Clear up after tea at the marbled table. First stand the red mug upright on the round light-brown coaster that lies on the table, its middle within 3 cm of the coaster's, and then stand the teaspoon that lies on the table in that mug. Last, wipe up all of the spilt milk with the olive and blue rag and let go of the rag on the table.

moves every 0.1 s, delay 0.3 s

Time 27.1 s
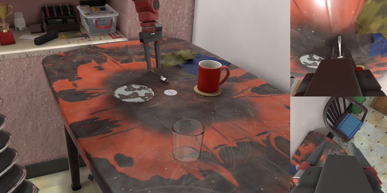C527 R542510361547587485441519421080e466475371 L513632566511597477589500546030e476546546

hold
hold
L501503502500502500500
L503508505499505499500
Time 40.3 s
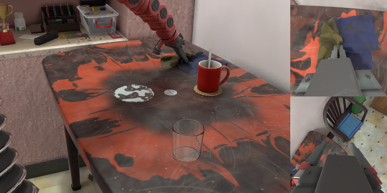C527 R542510361548587485441519421080e466475371 L547635597546579541566501425005e487553538

L452507460491498509500
L447509455489498511500
L444511452488499512500
L442511451487499512500
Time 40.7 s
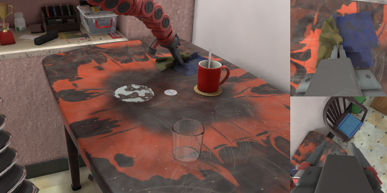C527 R542510361547587485441519421080e466475371 L539636591542583538567500426005e480557534

R500499501 L441510449486498513500
L440508449486498513500
L441505450486498513500
L441501451486498513500
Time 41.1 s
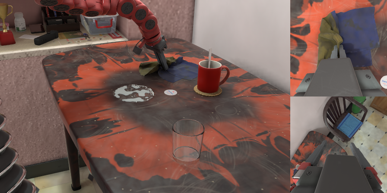C527 R541510361548587485441519421080e466475371 L522636575532590530569500427005e459560535

L441498452486498513500
R499498501 L442495452486498513500
L445492452487498512500
L448490451488498511500
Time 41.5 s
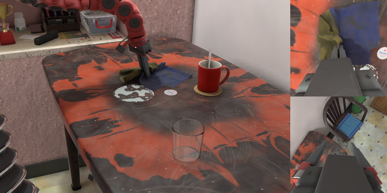C527 R542510361547587485441519422080e467475371 L503636558519597518570499429005e444557537

L456489451490498510500
L471492449493499507500
L486496447
L498500445498499502500
